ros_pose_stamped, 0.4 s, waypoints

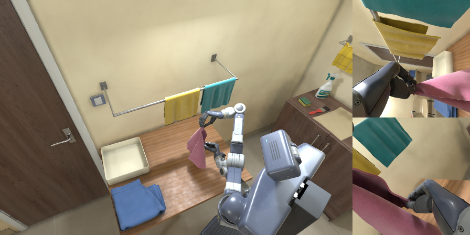R 497 -127 1004, 96 24 -13, 24 -97 1, 0, tips 17 41 125, 21 53 126, 4 50 127, -13 47 121, -28 49 109. L 515 -100 1204, 9 75 -66, -90 -21 -37, 1, tips 16 -37 125, 22 -52 126, 4 -53 126, -12 -47 122, -28 -49 109. Base. Camera 9 609 2159, 50 -48 -72, -69 -72 0
right_pose: {position: {x: 0.4972, y: -0.1270, z: 1.0035}, orientation: {x: -0.746, y: -0.092, z: -0.655, w: 0.077}}
right_gripper: {position: 0.0000}
right_thumb: {thumb_x: 0.0168, thumb_y: 0.0412, thumb_z: 0.1254}
right_index: {index_x: 0.0212, index_y: 0.0531, index_z: 0.1264}
right_middle: {middle_x: 0.0038, middle_y: 0.0503, middle_z: 0.1268}
right_ring: {ring_x: -0.0127, ring_y: 0.0472, ring_z: 0.1213}
right_little: {little_x: -0.0278, little_y: 0.0487, little_z: 0.1094}
left_pose: {position: {x: 0.5148, y: -0.1001, z: 1.2044}, orientation: {x: -0.756, y: 0.507, z: 0.186, w: 0.370}}
left_gripper: {position: 0.0008}
left_thumb: {thumb_x: 0.0156, thumb_y: -0.0371, thumb_z: 0.1247}
left_index: {index_x: 0.0216, index_y: -0.0524, index_z: 0.1263}
left_middle: {middle_x: 0.0044, middle_y: -0.0534, middle_z: 0.1257}
left_ring: {ring_x: -0.0123, ring_y: -0.0470, ring_z: 0.1215}
left_little: {little_x: -0.0279, little_y: -0.0488, little_z: 0.1095}
base: {forward: 0.0000, left: 0.0000, turn_left: 0.000}

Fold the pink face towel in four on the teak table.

right_pose: {position: {x: 0.5163, y: -0.1366, z: 1.0000}, orientation: {x: -0.707, y: -0.085, z: -0.697, w: 0.084}}
right_thumb: {thumb_x: 0.0205, thumb_y: 0.0820, thumb_z: 0.1030}
right_index: {index_x: 0.0190, index_y: 0.0290, index_z: 0.1152}
right_middle: {middle_x: 0.0051, middle_y: 0.0371, middle_z: 0.1197}
right_ring: {ring_x: -0.0126, ring_y: 0.0474, ring_z: 0.1212}
right_little: {little_x: -0.0277, little_y: 0.0487, little_z: 0.1094}
left_pose: {position: {x: 0.5160, y: -0.0920, z: 1.1942}, orientation: {x: -0.758, y: 0.513, z: 0.170, w: 0.366}}
left_gripper: {position: 0.0000}
left_thumb: {thumb_x: 0.0202, thumb_y: -0.0763, thumb_z: 0.1035}
left_index: {index_x: 0.0184, index_y: -0.0279, index_z: 0.1141}
left_middle: {middle_x: 0.0043, middle_y: -0.0428, middle_z: 0.1202}
left_ring: {ring_x: -0.0123, ring_y: -0.0469, ring_z: 0.1215}
left_little: {little_x: -0.0278, little_y: -0.0487, little_z: 0.1095}
base: {forward: 0.0001, left: 0.0000, turn_left: 0.000}
